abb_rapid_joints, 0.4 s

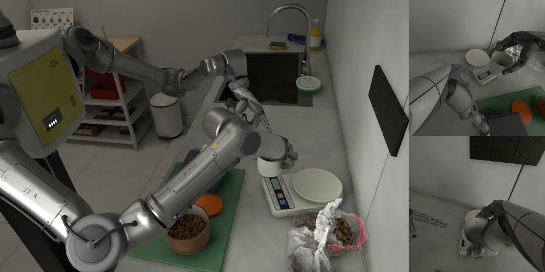R joints 52 28 -31 84 -135 68 -125, 723 3 153, 0 50 -87, 100 -3 -2, 63, tips 12 11 134, 25 88 135, 6 91 135, -11 87 132. L joints 39 35 -25 109 61 -87 66, 638 114 146, -33 -56 -76, -93 6 35, 85, tips 9 10 133, 28 -143 117, 5 -40 74, -10 -38 68. Torso joints 763. Base. Camera 703 -651 686, -20 80 -57, 98 17 -10
T_ROB_R: MoveAbsJ [52.5,28.1,-31.1,84.0,-135.4,67.9,-125.1], vmax, fine, tool0;
T_ROB_R: g_MoveTo 62.7;
T_ROB_R: Set_thumb [12.1,11.0,133.7];
T_ROB_R: Set_index [24.6,88.4,135.3];
T_ROB_R: Set_middle [6.2,91.4,135.4];
T_ROB_R: Set_ring [-11.3,87.2,131.5];
T_ROB_L: MoveAbsJ [39.3,35.1,-24.9,109.3,60.8,-86.7,65.6], vmax, fine, tool0;
T_ROB_L: g_MoveTo 85.4;
T_ROB_L: Set_thumb [8.7,10.2,133.0];
T_ROB_L: Set_index [27.8,-143.0,117.4];
T_ROB_L: Set_middle [5.2,-39.8,74.3];
T_ROB_L: Set_ring [-10.3,-37.6,68.3];
Set_torso [763.1];
Set_base [0.0,0.0,0.0];

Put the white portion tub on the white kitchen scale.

T_ROB_R: MoveAbsJ [60.9,19.2,-30.7,60.1,-143.4,59.4,-124.3], vmax, fine, tool0;
T_ROB_R: g_MoveTo 48.2;
T_ROB_R: Set_thumb [13.0,29.1,131.9];
T_ROB_R: Set_index [23.8,79.5,134.4];
T_ROB_R: Set_middle [6.3,84.8,134.7];
T_ROB_R: Set_ring [-11.2,84.4,131.3];
T_ROB_L: MoveAbsJ [39.3,35.1,-24.9,109.4,60.8,-86.7,65.6], vmax, fine, tool0;
T_ROB_L: g_MoveTo 85.3;
T_ROB_L: Set_thumb [8.8,9.9,133.1];
T_ROB_L: Set_index [27.8,-142.3,117.1];
T_ROB_L: Set_middle [5.2,-39.4,74.8];
T_ROB_L: Set_ring [-10.3,-37.6,68.2];
